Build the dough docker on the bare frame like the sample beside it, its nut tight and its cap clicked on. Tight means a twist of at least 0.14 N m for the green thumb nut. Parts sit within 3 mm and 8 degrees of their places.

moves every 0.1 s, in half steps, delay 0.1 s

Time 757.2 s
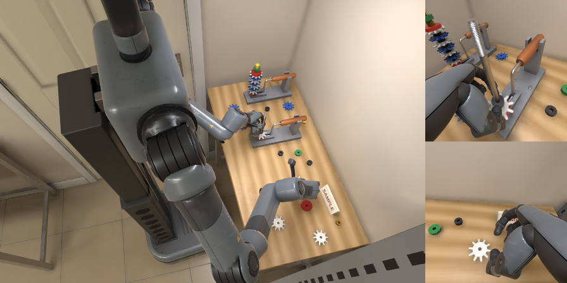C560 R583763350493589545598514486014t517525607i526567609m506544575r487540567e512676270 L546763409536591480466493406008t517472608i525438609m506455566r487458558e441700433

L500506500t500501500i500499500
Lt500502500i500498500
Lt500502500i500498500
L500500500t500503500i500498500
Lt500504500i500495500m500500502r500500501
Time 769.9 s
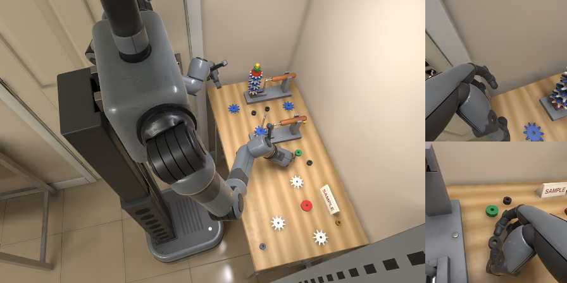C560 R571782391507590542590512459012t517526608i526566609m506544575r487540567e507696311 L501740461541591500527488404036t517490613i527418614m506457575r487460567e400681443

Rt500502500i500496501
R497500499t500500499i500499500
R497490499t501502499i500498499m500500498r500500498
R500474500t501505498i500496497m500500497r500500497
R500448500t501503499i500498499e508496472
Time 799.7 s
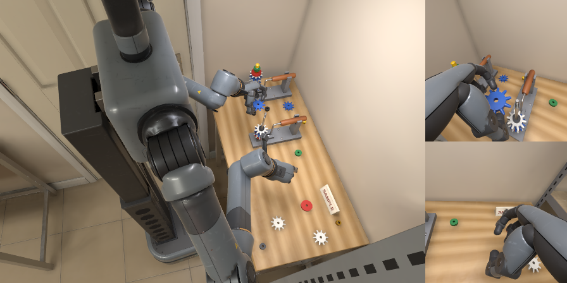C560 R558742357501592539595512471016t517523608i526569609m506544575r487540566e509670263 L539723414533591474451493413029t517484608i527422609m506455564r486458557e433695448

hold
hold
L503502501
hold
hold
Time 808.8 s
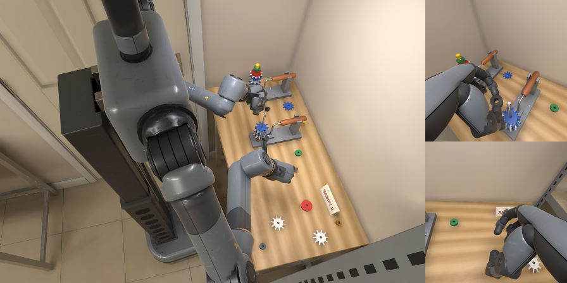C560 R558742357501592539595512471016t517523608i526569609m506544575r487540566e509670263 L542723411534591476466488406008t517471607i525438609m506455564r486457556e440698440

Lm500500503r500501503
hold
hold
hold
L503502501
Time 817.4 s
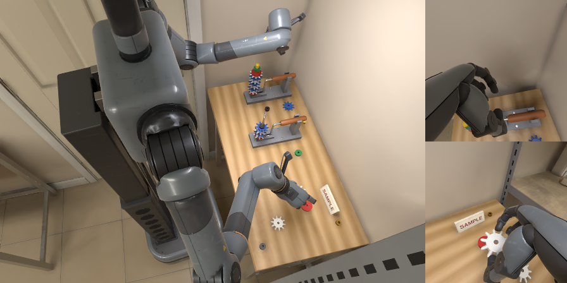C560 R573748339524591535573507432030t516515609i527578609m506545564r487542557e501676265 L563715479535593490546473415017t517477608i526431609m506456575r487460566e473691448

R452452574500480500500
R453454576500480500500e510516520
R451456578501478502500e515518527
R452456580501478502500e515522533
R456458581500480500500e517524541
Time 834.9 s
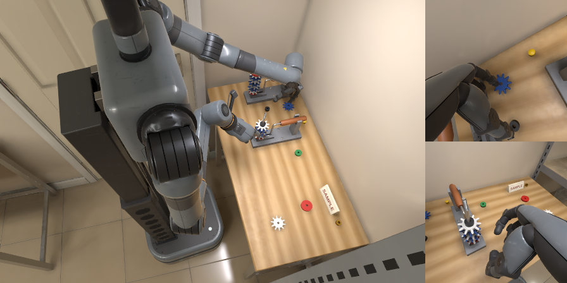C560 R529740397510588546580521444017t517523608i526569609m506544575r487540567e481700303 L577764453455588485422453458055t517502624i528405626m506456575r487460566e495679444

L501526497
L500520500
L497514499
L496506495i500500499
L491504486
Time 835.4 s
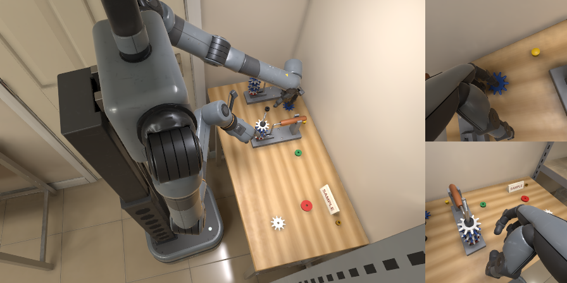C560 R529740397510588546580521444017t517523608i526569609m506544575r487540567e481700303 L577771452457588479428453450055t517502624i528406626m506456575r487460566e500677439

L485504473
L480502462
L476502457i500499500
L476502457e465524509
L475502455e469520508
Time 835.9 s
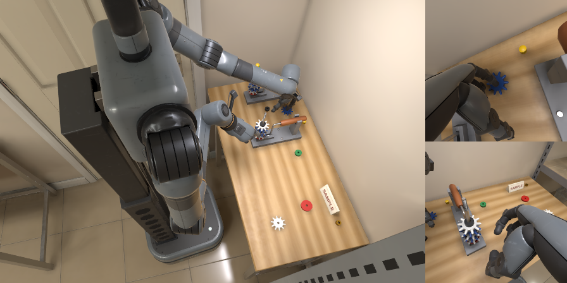C560 R529740397510588546580521444017t517523608i526569609m506544575r487540567e481700303 L574771445458588480427454449055t517502624i528406625m506456575r487460566e492683440

L477504459
L482504468
L486504477498500501500
L489504491488500495500
L489502504477500488500
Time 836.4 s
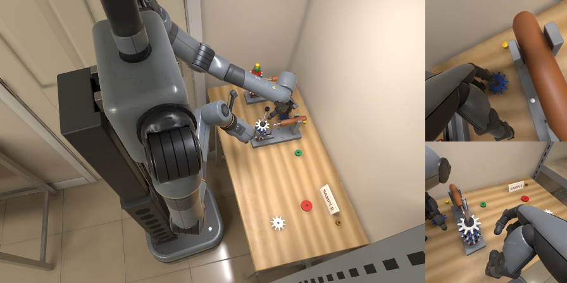C560 R529740397510588546580521444017t517523608i526569609m506544575r487540567e481700303 L569771436458589480427454449055t517502624i528405625m506456575r487460566e486687441

L491500511472500484500
L493498513474500483500
L496496508484500490500
L498498501i500500501
L499500498498500501500
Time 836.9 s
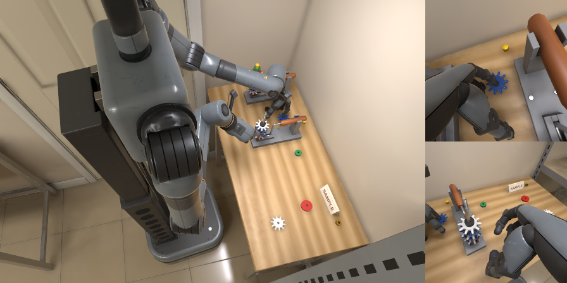C560 R529740397510588546580521444017t517523608i526569609m506544575r487540567e481700303 L567771437469587462421454459055t517502624i528405625m506456575r487460566e477690446

hold
Li500501500
hold
hold
hold
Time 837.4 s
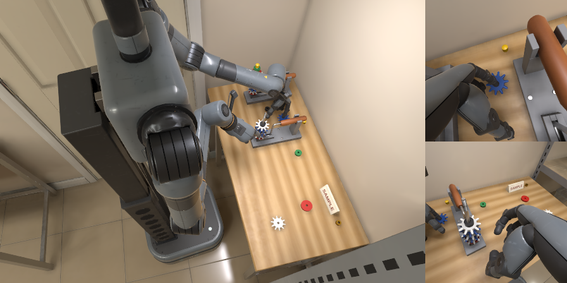C560 R529740397510588546580521444017t517523608i526569609m506544575r487540567e481700303 L567771437469587461422453459055t517502624i528406626m506456575r487460566e477690446

L498498501i500500499
hold
hold
L500500500
hold
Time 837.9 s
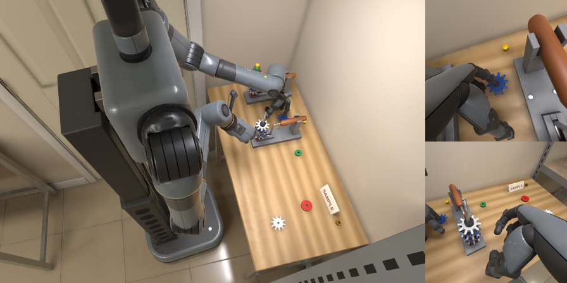C560 R529740397510588546580521444017t517523608i526569609m506544575r487540567e481700303 L567771437469587461422453459055t517502624i528406625m506456575r487460566e476690446

hold
hold
R508510479 L500480500
R516522457503500501500 L500462500501498497500t500498500i500505500
R522534438506498500500e502482434 L501454502503494489500t500494498i499510492
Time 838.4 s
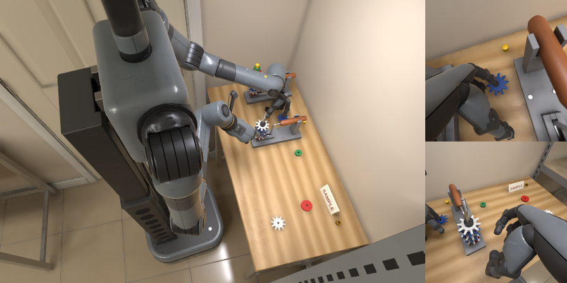C560 R530741395510588546580521444017t517523608i526569609m506544575r487540567e481700301 L567769437469587461422453459055t517502624i528406625m506456575r487460566e476690447

R527540426509498501500e505476423 L501454502502488480500t500489492i499512488
R531544419509498501500e503470422 L506466511502484474500t500489488i500505493
R530542421509498501500e500468427 L514484519502484472500t500496493i500502495
R530542423507498502500e502464432 L519508521502482474500t500498495i500500499
R531542425507498502500e502464441 L518526517502482474500t500499502i500504498m500500499
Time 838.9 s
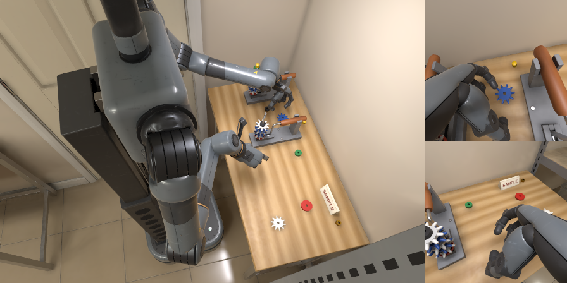C560 R537752376508585553581526447017t517523608i526569609m506544575r487540567e481693282 L569760439490591461419469449036t517489614i527418615m506456575r487460566e465693449

R528536435506500500500e502468453 L516536510502482472500t500499498i500501499m500500501
R519528448504500501500 L512538505504484472500t500499498i500500499
R509516470 L508536499503486476500m500500501
L506530498503490482500
L504518499501494489500
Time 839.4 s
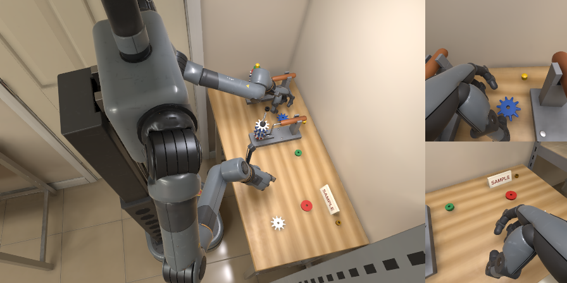C560 R543760361506582557581529449017t517523608i526569609m506544575r487540567e482686270 L574768442518591463423489437034t517488612i527419612m506456575r487460566e461697441

R501500502500500500500 L500508500
R501500502
hold
hold
hold
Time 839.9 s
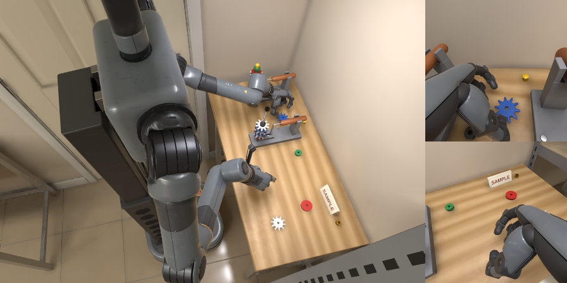C560 R543760361506582557581529449017t517523608i526569609m506544575r487540567e482686270 L575771442523591464425493435034t517488611i527419612m506456575r487460566e460698438

hold
L501500497
hold
hold
hold
Le500498515
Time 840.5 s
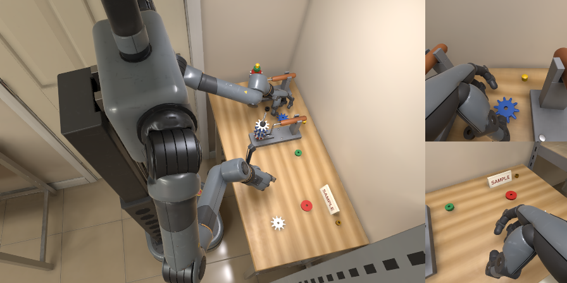C560 R543760361506582557581529449017t517523608i526569609m506544575r487540567e482686271 L575771441523591464425493434034t517488611i527419612m506456575r487460566e461698438

Le501490537
L501498502e504484553
Le509480556
L501500502e511476553
Le516474550
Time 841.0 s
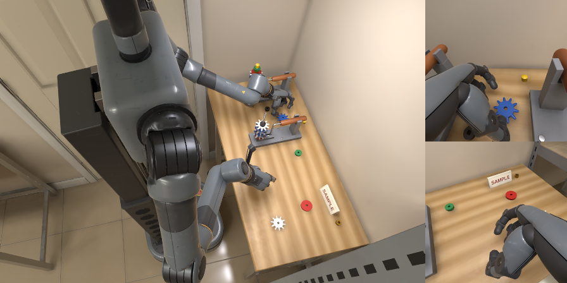C560 R543760361506582557581529449017t517523608i526569609m506544575r487540567e482686270 L575770441523591464425493434034t517488611i527419612m506456575r487460566e461695448

Le516474543
hold
hold
L503512495500488500500e504510480
L505524490500474500500e509520455
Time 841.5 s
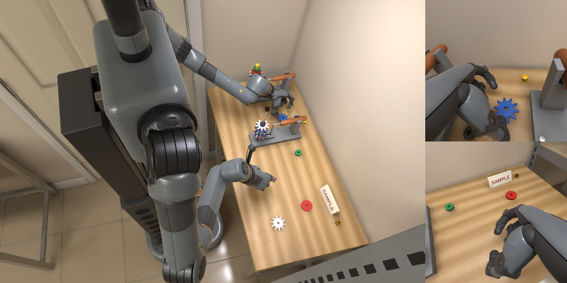C560 R543760361506582557581529449017t517523608i526569609m506544575r487540567e482686270 L575771441523591464425493434034t517488611i527419612m506456575r487460566e464690456

L506530486500470500500
L506532486500472500500
L501534491500482500500
L499534496
L500528500
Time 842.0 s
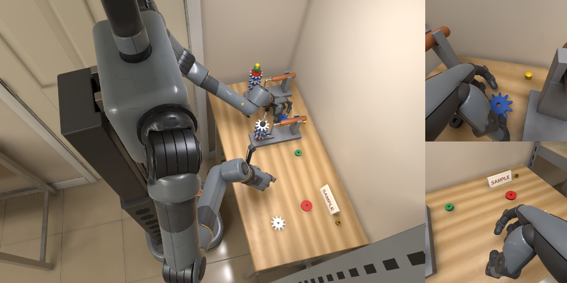C560 R543760361506582557581529449017t517523608i526569609m506544575r487540567e482686270 L577778439530590470442493419034t517488611i527419612m506456575r487460566e468695443

L501520497t500497497i500503497
L500514500t500495496i500505497
L500512500
Lt499496499i499505500
L500506500t500499500i500502500m500500499
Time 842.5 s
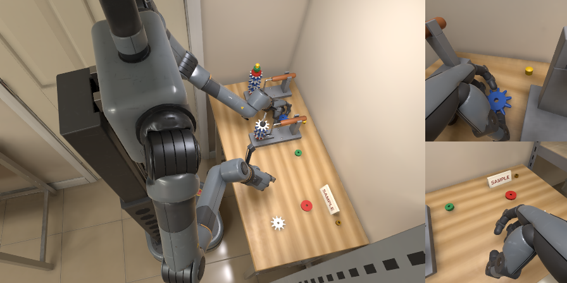C560 R543760361506582557581529449017t517523608i526569609m506544575r487540567e482686271 L577782439531590470442493419030t518485608i527422609m506456575r487460566e470695440

L498502501t500496500i500504499m500500497r500499498
L498496501t500495500i499506499r500500497
L500488500m500500497
L500482500m500500497r500500497
L500486500t501494499m500500497r500500497
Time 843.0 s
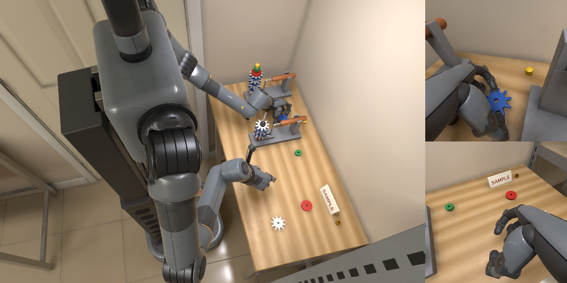C560 R543760361506582557581529449017t517523608i526569609m506544575r487540567e482686270 L577781439530591470442493419030t517485609i527423609m506456572r487460564e469695441

hold
Lt502494499m500500497r500500497
hold
hold
Lm500500497r500499498
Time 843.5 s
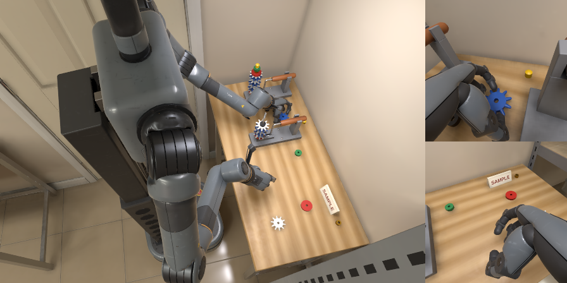C560 R543760361506582557581529449017t517523608i526569609m506544575r487540567e482686270 L577780438530591470442493419030t517485609i527423610m506456568r487460560e469695442

hold
L501500502
Lm500499498r500499499
hold
hold
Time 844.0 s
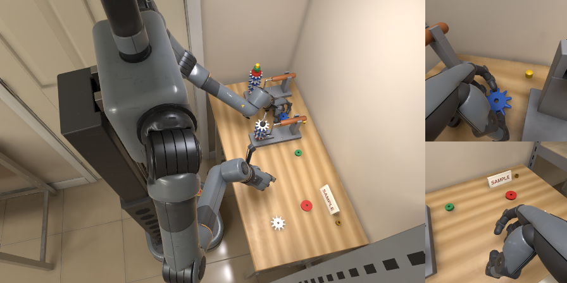C560 R543760361506582557581529449017t517523608i526569609m506544575r487540567e482686270 L577780439530591470442493419030t517485609i527423610m506455564r487458557e469695442

L490480503t501491498i499508497r500499499
L478460505
L456444508500498500500e436500543
R498498501 L438432509500496500500t502491498e421496548
L427428508500496500500e412492540
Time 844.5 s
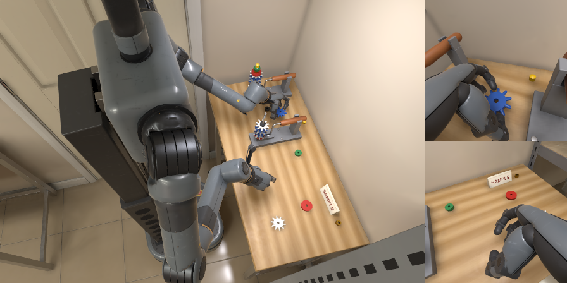C560 R543760361506582557581529449017t517523608i526569609m506544575r487540567e482686270 L573772440530591470442493419030t517485609i527423609m506455564r486457556e461695447

L428430504e416488533
L428432498500496500500e421486527
L428430491e424482520
L431430486500496500500e429482514
L433430481500496500500e434482510
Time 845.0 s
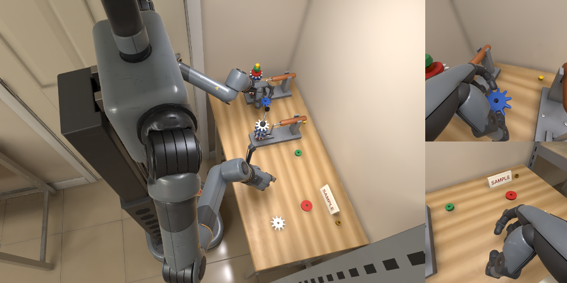C560 R543760361506582557581529449017t517523608i526569609m506544575r487540567e482686270 L551751440532590472445493417030t517485609i527423609m506455564r486457556e438692456

L435428472e440484504
L440428464501496502500e451486497
L450430453e465494488
L464432440500496500500e481504481
L487442426500496500500e509520470
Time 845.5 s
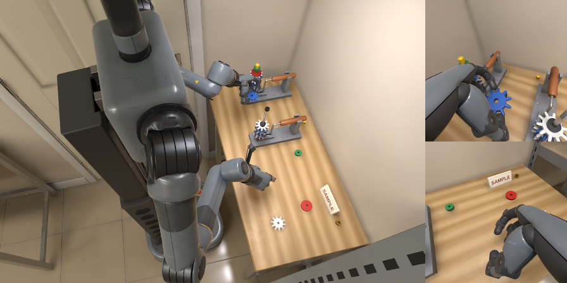C560 R543760361506582557581529449017t517523608i526569609m506544575r487540567e482686270 L535731431533591473448493415030t517485609i527423609m506455564r486457556e423688457

L509454422500496500500e536532461
L526472435
L530492457
L520500477
L506500494
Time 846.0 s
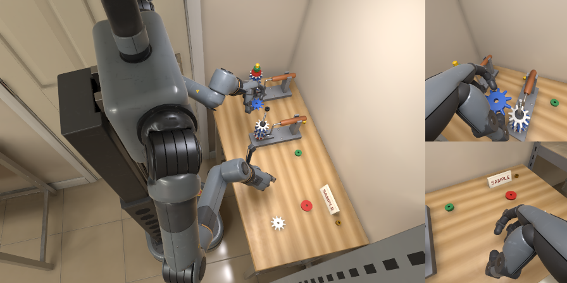C560 R543760361506582557581529449017t517523608i526569609m506544575r487540567e482686270 L538723414533591474450493414030t517485609i527423609m506455564r486457556e431694448

hold
hold
L530506476501500502500t503490498i499509497
L557512455501500504500
L545510463
